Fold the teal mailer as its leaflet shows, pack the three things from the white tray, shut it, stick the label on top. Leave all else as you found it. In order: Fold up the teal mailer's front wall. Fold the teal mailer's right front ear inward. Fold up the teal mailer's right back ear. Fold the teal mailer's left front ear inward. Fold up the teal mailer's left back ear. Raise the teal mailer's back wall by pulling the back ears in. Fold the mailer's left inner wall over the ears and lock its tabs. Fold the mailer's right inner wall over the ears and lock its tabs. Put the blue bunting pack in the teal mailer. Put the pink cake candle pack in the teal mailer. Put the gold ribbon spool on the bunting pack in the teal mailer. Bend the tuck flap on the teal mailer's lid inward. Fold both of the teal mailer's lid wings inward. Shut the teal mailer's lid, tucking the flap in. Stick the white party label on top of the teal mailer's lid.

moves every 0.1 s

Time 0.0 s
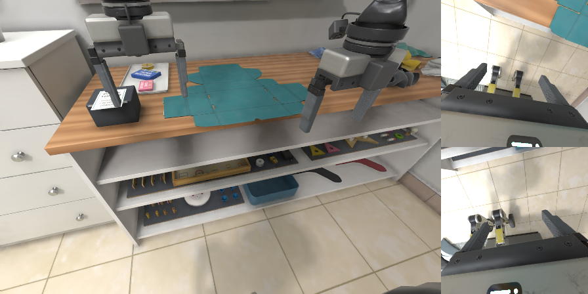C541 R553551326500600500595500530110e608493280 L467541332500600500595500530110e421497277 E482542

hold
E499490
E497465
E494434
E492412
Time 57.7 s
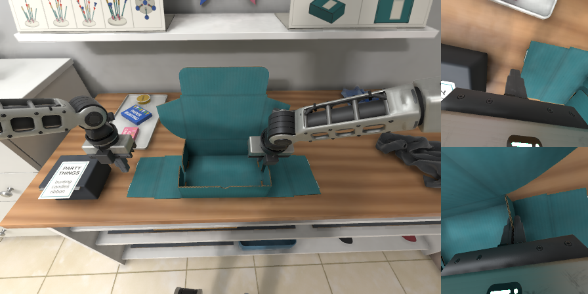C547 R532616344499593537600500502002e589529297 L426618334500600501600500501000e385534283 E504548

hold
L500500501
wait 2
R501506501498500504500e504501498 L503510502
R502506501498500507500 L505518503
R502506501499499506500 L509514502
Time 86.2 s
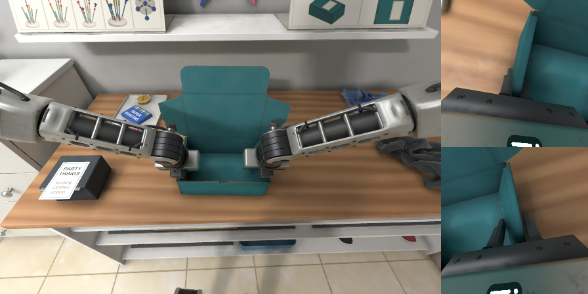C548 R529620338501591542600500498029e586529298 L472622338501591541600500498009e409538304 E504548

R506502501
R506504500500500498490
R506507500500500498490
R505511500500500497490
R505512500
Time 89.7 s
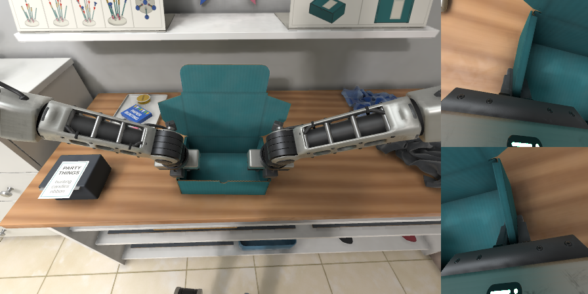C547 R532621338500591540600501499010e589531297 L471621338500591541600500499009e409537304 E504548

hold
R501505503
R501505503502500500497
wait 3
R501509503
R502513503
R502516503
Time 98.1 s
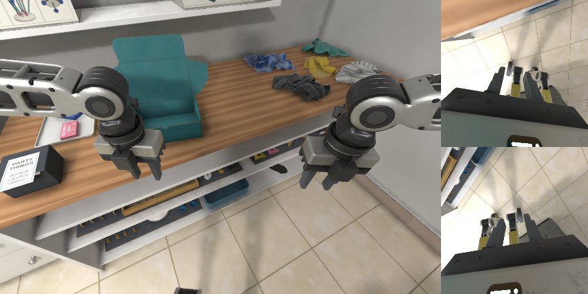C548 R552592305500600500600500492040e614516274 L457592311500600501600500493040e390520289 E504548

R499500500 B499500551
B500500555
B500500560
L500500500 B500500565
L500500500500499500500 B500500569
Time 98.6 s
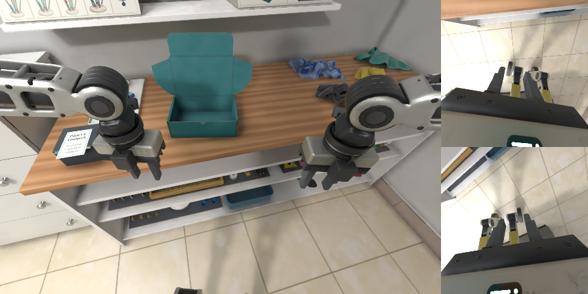C548 R552593305500600500600500492040e613516274 L457592311500600501600500493040e390520289 E504548

B500500573
L500500500 B500500576
B500500579
R499500500 B500500581
B500500582
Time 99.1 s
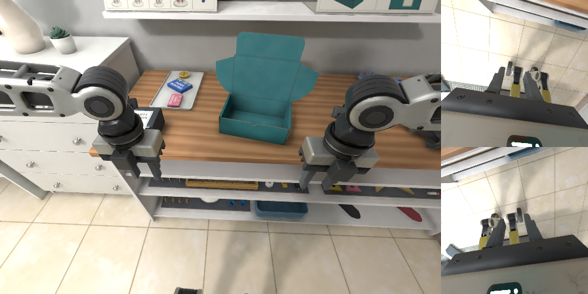C548 R552593305500600500600500492040e613516274 L457592311500600501600500493040e390520289 E504548

B500500584
B500500585
R500500500500499500500 B500500585
B500500584
R500500500500500500500 B500500584
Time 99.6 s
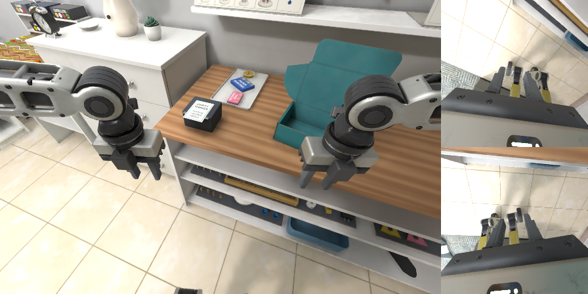C548 R552593305500600500600500493040e613516274 L457592311500600501600500493040e390520289 E504548

B500500583
B500500581
B500500578
B500500576
B500500573
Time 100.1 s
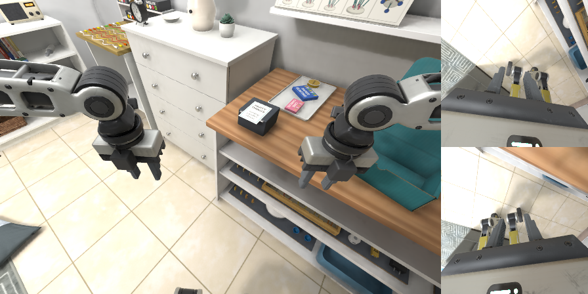C548 R552593305500600499600500493040e613516275 L457592311500600501600500493040e390520289 E504548

B500500569
R501500500 B500500565
B500500561
B500500556
B500500550
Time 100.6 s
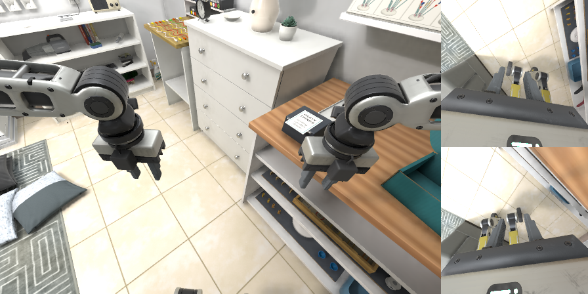C548 R552593305500600500600500493040e613516274 L457592311500600501600500493040e390520289 E504548

B500500545
B500500539
B500500533
B500500527
B500500521
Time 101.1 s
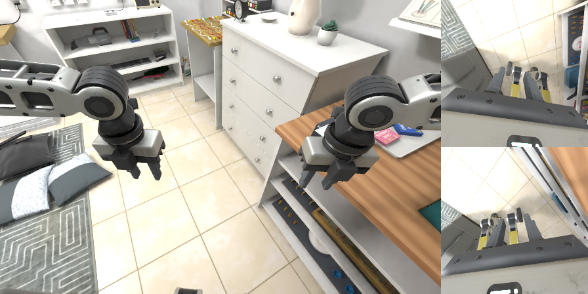C548 R552593305500600500600500493040e614516274 L457592311500600501600500493040e390520289 E504548

R501500499 L501500500 B500500515
B500500508
L501500500500501500500 B500500501
B501500495
B503500490
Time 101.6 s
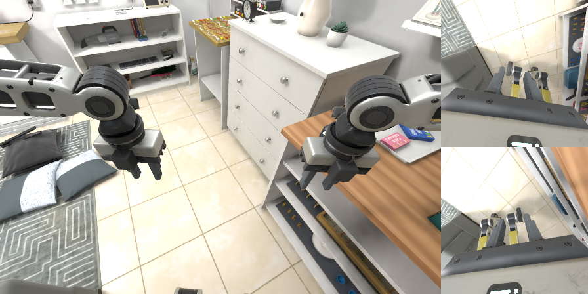C547 R552593305500600500600500493040e614516274 L457592311500600501600500492040e391520289 E504548

B504500484
B505500478
R501500500500501500500 B507500472
L500500501 B508500467
B509500462
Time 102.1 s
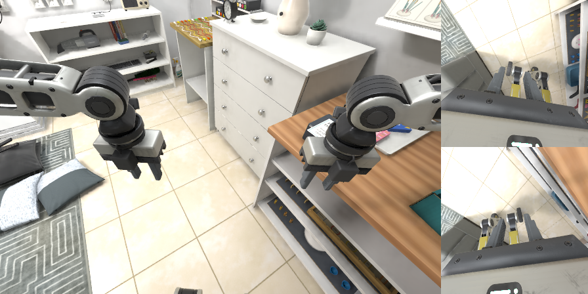C548 R552593305500600500600500492040e614516274 L457592311500600501600500492040e391520289 E504548

B510499457
B512499452
L501500500 B513499447
R500500500 B514500442
B514499438
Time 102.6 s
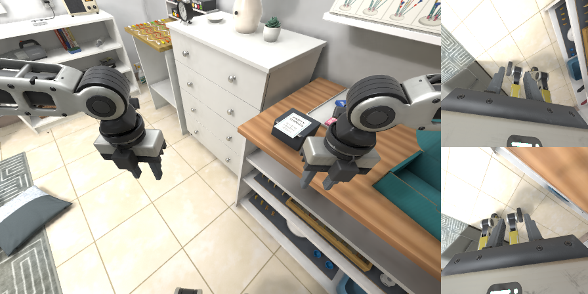C548 R552593305500600500600500492040e614516274 L457592312500600501600500492040e391520289 E504548

B515499435
B516499431
B517499428
B518499425
R501500499 L501500500 B519499422
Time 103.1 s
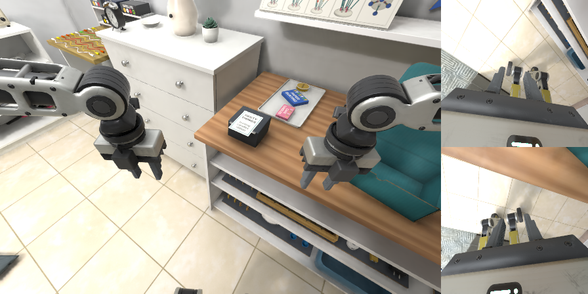C548 R552592305500600500600500492040e614516274 L457592312500600501600500492040e391520289 E504548

B519499419
B520498418
B520498417
B520498415
B520499414
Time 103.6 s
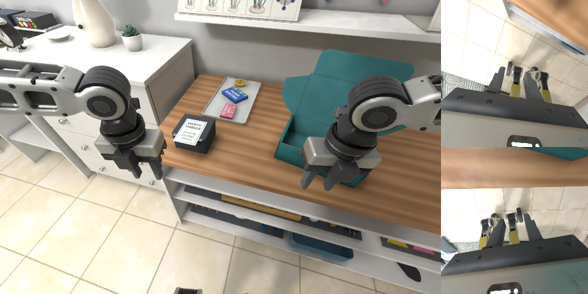C548 R553592305500600500600500492040e614516273 L458592312500600501600500493040e391520289 E504548

B520499414
B520498415
B520498415
B520498415
B520499416
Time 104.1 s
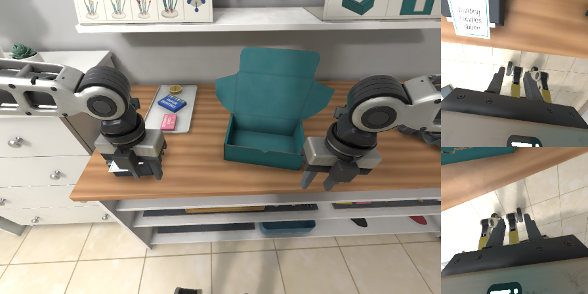C548 R553592305500600500600500492040e614516274 L458592312500600501600500492040e391520290 E504548

B520499419
B519499421
B518498423
R500500500 B518499425
B517499428
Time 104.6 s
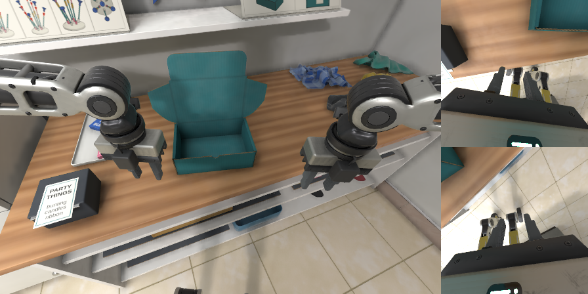C548 R553592305500600500600500492040e614516274 L458592312500600501600500493040e391520290 E504548

B516499432
B515499436
B514499440
L499500500 B513499444
B512500448
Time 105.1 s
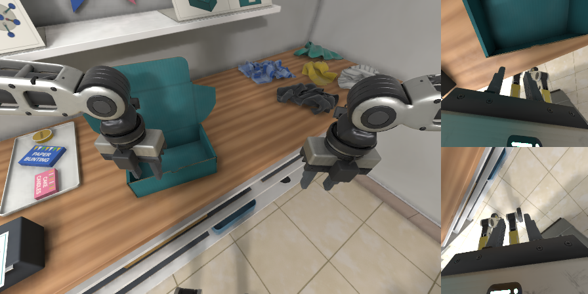C548 R553592305500600500600500492040e614516274 L457592312500600501600500492040e391520289 E504548

B511500453
R499500500 B510500458
B509499464
B508500469
B506500474
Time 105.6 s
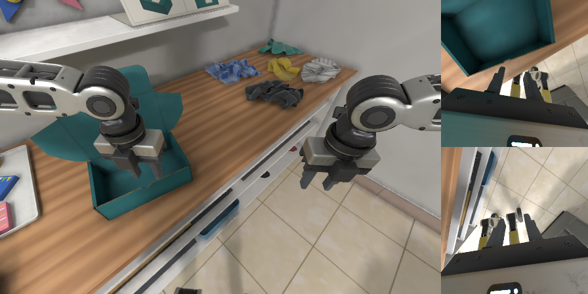C548 R552593305500600500600500492040e614516274 L457592312500600501600500493040e391520289 E504548

B505500480
B504500486
R499500501 L499500499 B502500491
R499500501
hold
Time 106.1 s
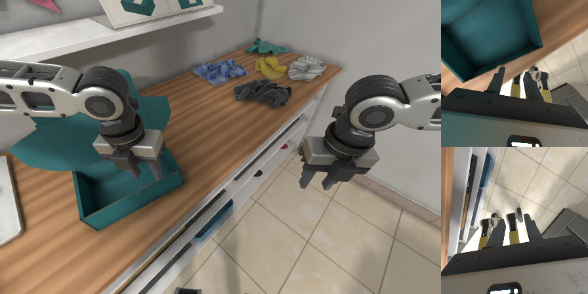C548 R552593305500600500600500492040e614516274 L457592311500600501600500493040e390520289 E504548

hold
hold
E503500
E521499
E551497
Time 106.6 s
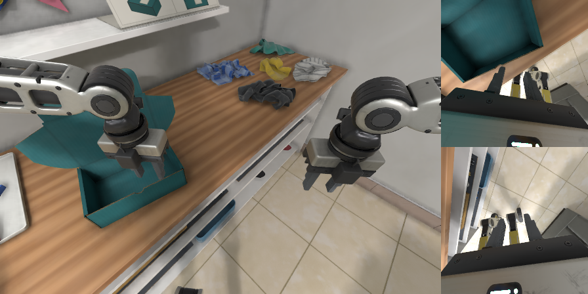C547 R555593303500600500599500488040e615516269 L461592313500600501599500488040e393520294 E507548

E583496
E605494
E609494
E593495
E561497
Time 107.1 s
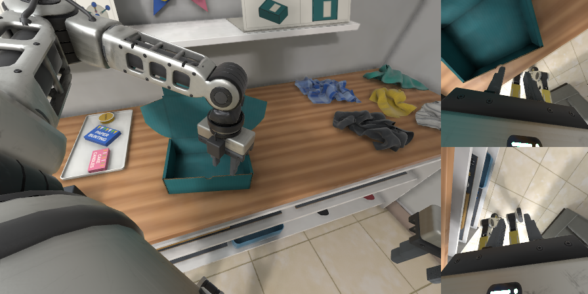C546 R583593266500600500580500441040e619517207 L506593321501600501581500441040e437521338 E536546

hold
hold
hold
hold
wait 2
L492500503500496500500
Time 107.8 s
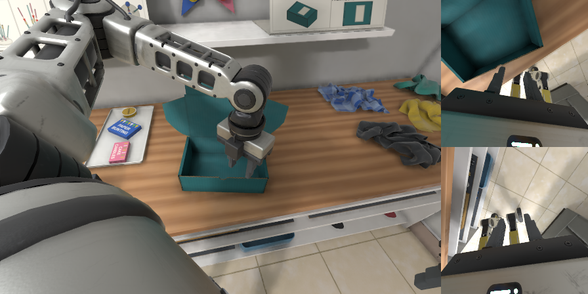C546 R585593260500600500576500435040e617517199 L512593321501600501576500435040e445521342 E540546

L483500506501492500507
L473500509501488500500
L466500511502485500505
L462499513502482500500
L461499513502481500505
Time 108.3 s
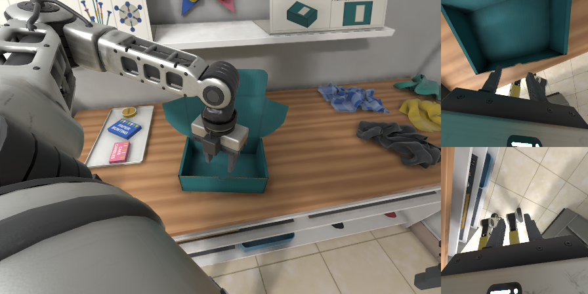C546 R585593260500600500576500435040e617517199 L497592326500600503590501456052e427524336 E540546

L460500513502482500500
L460500513502482500504
L460500514502482500500
L461500514502481501505
L460500513502481501500
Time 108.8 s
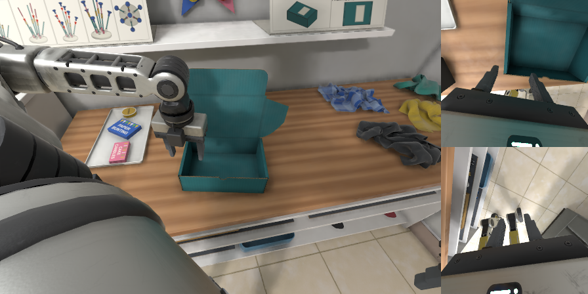C546 R585593260500600500576500435040e617517199 L475592333499600507599502489066e405531321 E540546

L460500513502482500505
L460500513502482500500e476516464
L460500514502481501505
L461499514502482500500
L460499513502482500504
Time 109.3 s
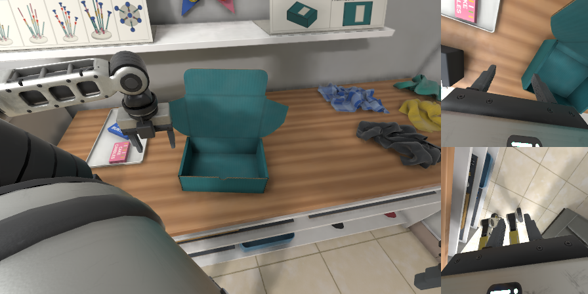C546 R585593260500600500576500435040e617517199 L454592340496600509597501524076e392538301 E540546

L460500514502482501500e489509473
L461500514502481501506e493508478
L464500515503481501500e495506482
L465501517504482502500e498504489
L468502520504483504500e498501495
